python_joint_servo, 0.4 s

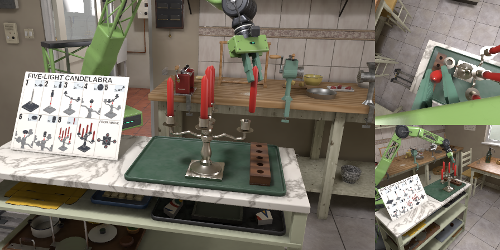R joints -10 31 84 -20 41 -141, 985 110 299, 46 -14 -88, -29 -96 0, 19. Torso joints 572. Base. Camera 1585 -669 511, -71 61 -34, 65 76 1
arm.servo_j([-0.175, 0.533, 1.475, -0.342, 0.710, -2.456])
arm.gripper.move(0.019)
torso.move(0.572)
base.move(0.000, 0.000, 0.000)

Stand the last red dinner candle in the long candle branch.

arm.servo_j([-0.167, 0.534, 1.471, -0.338, 0.708, -2.466])
arm.gripper.move(0.014)
